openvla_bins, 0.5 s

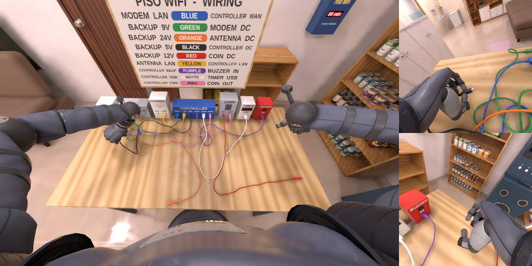R 375 -32 589, -7 28 96, 98 -17 12, 12, tips 17 28 106, 18 66 108, 7 43 74, -10 40 66, -22 39 60. L -412 25 681, -18 45 87, 84 -39 38, 0, tips 13 -35 106, 18 -56 109, 7 -45 63, -10 -43 56, -22 -41 51. Base. Head -6 54. Camera 617, 0 -58 -81

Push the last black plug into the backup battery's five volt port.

128 128 128 128 128 128 33 128 128 128 128 128 128 128 128 128 128 128 128 128 128 128 109 175 135 131 122 89 0 128 130 129 127 127 128 128 128 128 128 128 128 128 128 128 128 128 128 128 128
